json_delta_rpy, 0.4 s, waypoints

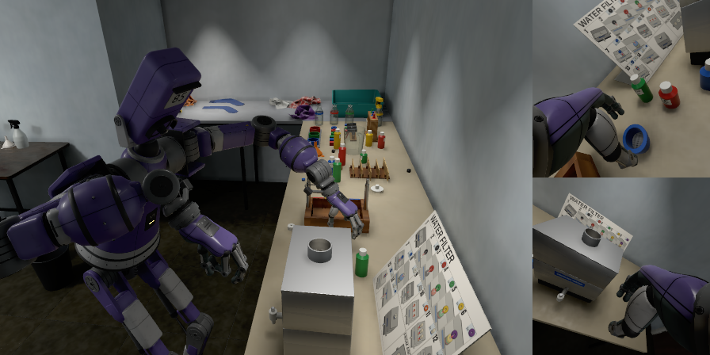R 470 -250 309, 0 0 -100, 100 9 0, 45, tips 15 17 124, 24 77 125, 7 77 125, -10 40 66. L 591 319 87, 0 0 -100, -99 17 0, 72, tips 15 -3 125, 24 -90 125, 6 -90 126, -10 -41 66. Base. Camera 831 -763 818, -39 81 -43, 91 42 -4

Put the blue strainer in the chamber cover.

{"right": {"position": {"x": -0.5, "y": 0.0, "z": 0.6}, "grip": 0.48, "thumb": {"thumb_x": -0.3, "thumb_y": 0.0, "thumb_z": 0.0}, "index": {"index_x": 0.0, "index_y": -0.1, "index_z": 0.0}, "middle": {"middle_x": 0.0, "middle_y": -0.1, "middle_z": 0.0}, "ring": {"ring_x": 0.0, "ring_y": 0.0, "ring_z": -0.7}}, "left": {"position": {"x": -0.8, "y": -0.9, "z": -47.5}, "rotation": {"roll": 0.2, "pitch": 0.2, "yaw": 0.4}, "grip": 0.76, "thumb": {"thumb_x": 0.1, "thumb_y": -0.1, "thumb_z": 0.0}, "index": {"index_x": 0.0, "index_y": -0.1, "index_z": 0.0}, "middle": {"middle_x": 0.0, "middle_y": -0.1, "middle_z": 0.0}, "ring": {"ring_x": 0.0, "ring_y": -0.1, "ring_z": -0.5}}, "base": {"forward": 0.1, "left": -0.1, "turn_left": 0.0}}
